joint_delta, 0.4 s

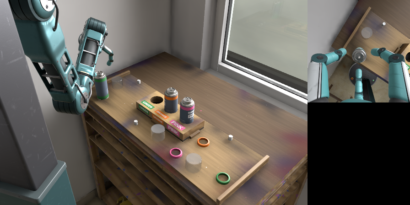R joints -5 8 119 34 -85 126, 495 100 167, 32 4 -95, -41 -89 -18, 71, tips 0 -44 153, 38 22 152, -38 22 152. Torso joints 754. Base. Camera -454 -481 769, 76 27 -59, 32 -95 -2

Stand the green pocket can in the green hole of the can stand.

R502465429511587438501t500500500i500500500m500500500 B500500500
